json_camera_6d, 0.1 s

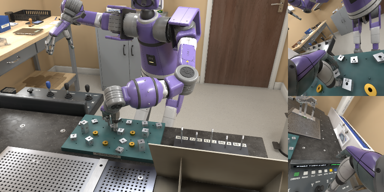R -403 -228 1294, 1 88 48, -73 34 -59, 96, tips 15 -12 123, 21 106 124, 4 106 125, -13 107 122. L -131 127 1132, 1 87 49, 40 44 -80, 35, tips 15 -22 124, 23 -72 125, 6 -72 125, -10 -40 66. Camera 695, -1 -87 -48
{"right": {"position": [-0.403, -0.228, 1.294], "rotation": [0.680, 0.346, -0.646, -0.733, 0.336, -0.592], "gripper": 0.096, "thumb": [0.015, -0.012, 0.123], "index": [0.021, 0.106, 0.124], "middle": [0.004, 0.106, 0.125], "ring": [-0.013, 0.107, 0.122]}, "left": {"position": [-0.131, 0.127, 1.132], "rotation": [0.917, -0.202, 0.343, 0.398, 0.444, -0.803], "gripper": 0.035, "thumb": [0.015, -0.022, 0.124], "index": [0.023, -0.072, 0.125], "middle": [0.006, -0.072, 0.125], "ring": [-0.010, -0.040, 0.066]}}

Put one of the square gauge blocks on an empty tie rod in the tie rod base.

{"right": {"position": [-0.403, -0.228, 1.294], "rotation": [0.680, 0.346, -0.646, -0.733, 0.335, -0.592], "gripper": 0.096, "thumb": [0.015, -0.012, 0.123], "index": [0.021, 0.106, 0.124], "middle": [0.004, 0.106, 0.125], "ring": [-0.013, 0.107, 0.122]}, "left": {"position": [-0.131, 0.124, 1.130], "rotation": [0.917, -0.201, 0.343, 0.398, 0.445, -0.803], "gripper": 0.035, "thumb": [0.015, -0.022, 0.124], "index": [0.023, -0.072, 0.125], "middle": [0.006, -0.072, 0.125], "ring": [-0.010, -0.040, 0.066]}}
